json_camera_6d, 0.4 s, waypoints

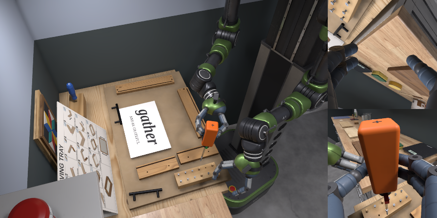R 167 87 1004, -23 84 -49, -97 -22 9, 35, tips 0 -27 145, 12 26 146, -12 26 146. L 225 272 996, -55 70 46, 73 67 -15, 73, tips 0 46 145, 12 -44 146, -12 -45 147. Base. Camera 1951, -3 -64 -77
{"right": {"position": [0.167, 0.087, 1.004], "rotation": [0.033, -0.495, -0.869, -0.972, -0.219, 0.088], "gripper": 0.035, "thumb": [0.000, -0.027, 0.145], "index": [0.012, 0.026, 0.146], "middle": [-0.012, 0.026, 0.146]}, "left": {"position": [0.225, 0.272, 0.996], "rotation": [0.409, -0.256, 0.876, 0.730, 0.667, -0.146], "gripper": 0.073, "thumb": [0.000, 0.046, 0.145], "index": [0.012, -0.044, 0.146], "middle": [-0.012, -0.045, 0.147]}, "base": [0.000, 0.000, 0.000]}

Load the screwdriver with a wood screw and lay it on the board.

{"right": {"position": [0.142, 0.045, 1.059], "rotation": [0.465, -0.464, -0.754, -0.885, -0.276, -0.376], "gripper": 0.020, "thumb": [0.000, 0.009, 0.129], "index": [0.012, -0.005, 0.133], "middle": [-0.012, -0.005, 0.133]}, "left": {"position": [0.224, 0.272, 0.997], "rotation": [0.409, -0.255, 0.876, 0.731, 0.667, -0.147], "gripper": 0.073, "thumb": [0.000, 0.046, 0.145], "index": [0.012, -0.045, 0.147], "middle": [-0.012, -0.044, 0.147]}, "base": [0.000, 0.000, 0.000]}
